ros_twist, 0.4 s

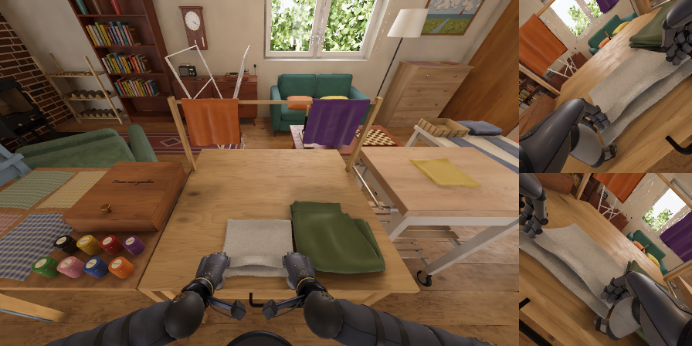R 338 -94 828, 16 2 -99, 98 12 16, 30, tips 15 24 124, 21 70 125, 4 70 125, -13 69 122, -27 72 110. L 337 114 829, 15 -2 -99, -98 13 -15, 30, tips 15 -24 124, 21 -69 126, 4 -69 125, -13 -70 121, -28 -71 109. Base. Head 0 41. Camera 133 0 1439, 75 0 -66, 0 -100 0

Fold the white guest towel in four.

right_twist: {linear: {x: -0.011, y: 0.007, z: 0.040}, angular: {x: -0.05, y: 0.18, z: 0.54}}
right_gripper: {position: 0.030}
right_thumb: {thumb_x: 0.000, thumb_y: 0.000, thumb_z: 0.000}
right_index: {index_x: 0.000, index_y: 0.000, index_z: 0.000}
right_middle: {middle_x: 0.000, middle_y: 0.000, middle_z: 0.000}
right_ring: {ring_x: 0.000, ring_y: 0.000, ring_z: 0.000}
right_little: {little_x: 0.000, little_y: 0.000, little_z: 0.000}
left_twist: {linear: {x: -0.010, y: 0.004, z: 0.038}, angular: {x: 0.05, y: 0.18, z: -0.55}}
left_gripper: {position: 0.030}
left_thumb: {thumb_x: 0.000, thumb_y: 0.000, thumb_z: 0.000}
left_index: {index_x: 0.000, index_y: 0.000, index_z: 0.000}
left_middle: {middle_x: 0.000, middle_y: 0.000, middle_z: 0.000}
left_ring: {ring_x: 0.000, ring_y: 0.000, ring_z: 0.000}
left_little: {little_x: 0.000, little_y: 0.000, little_z: 0.000}
cmd_vel: {linear: {x: 0.000, y: 0.000}, angular: {z: 0.000}}
head: {pan: 0.00, tilt: 0.00}
